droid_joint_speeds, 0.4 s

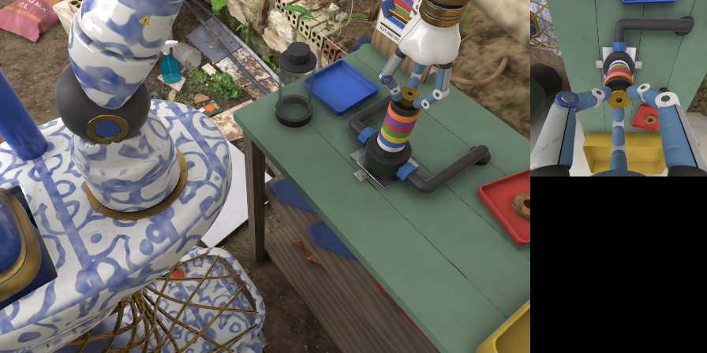R joints 17 27 1 98 -1 55 13, 512 -135 993, 0 0 -100, 88 -47 0, 25, tips 0 -19 145, 18 11 146, -18 10 146. Torso joints 559. Base. Camera 9 -431 1499, 33 47 -82, 83 -56 0

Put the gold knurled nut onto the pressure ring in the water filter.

[0.00, -0.01, 0.00, -0.01, 0.00, 0.02, 0.00, 0.80, 0.000, 0.000, 0.000, 0.000, 0.000, 0.000, 0.000, 0.000, 0.000, 0.000, 0.000, 0.000, 0.000]
